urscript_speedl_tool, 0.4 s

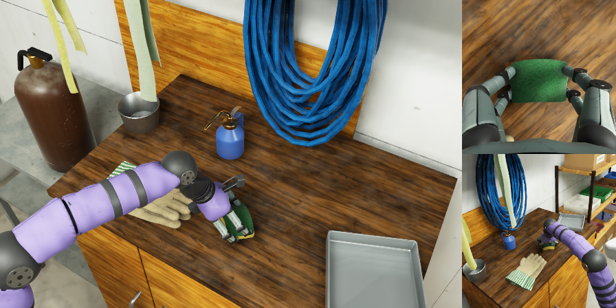R 6 878 621, 46 88 14, 28 0 -96, 72, tips 19 -44 147, 18 43 147, -18 43 147, -18 -44 146. Camera 2119, 0 72 69, 100 1 0

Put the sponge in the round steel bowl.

speedl(in_tool([-0.035, -0.015, -0.019, 0.00, 0.00, 0.00]), a=5)
rq_move(119)
set_thumb([0.002, 0.001, -0.002])
set_index([0.000, 0.000, 0.000])
set_middle([0.000, 0.000, 0.000])
set_ring([0.000, 0.003, 0.001])
